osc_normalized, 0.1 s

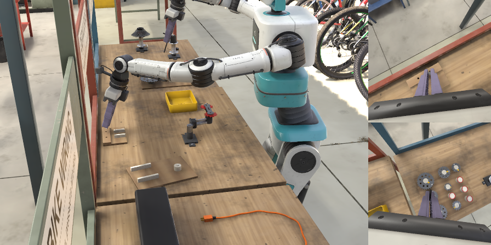R 527 -443 215, 32 -13 -94, -35 -94 2, 4. L 724 173 50, 35 -4 -94, -15 -99 -2, 8. Base. Camera 346 1775 799, 4 -91 -42, -100 -4 -2

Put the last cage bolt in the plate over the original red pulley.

[0.000, 0.000, 0.000, 0.000, 0.000, 0.000, 0.99, -0.096, -0.007, 0.054, 0.079, -0.007, -0.219, 1.00, 0.000, 0.000, 0.000]
